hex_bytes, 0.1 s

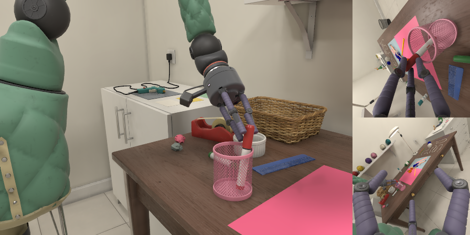R -323 4 207, 100 9 -3, -4 10 -99, 102. L 132 190 547, 25 65 -72, -47 73 50, 23. Camera 321, -1 27 96, 100 4 0

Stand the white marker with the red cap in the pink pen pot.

8007FF8068008008000017FA801804800800800A45
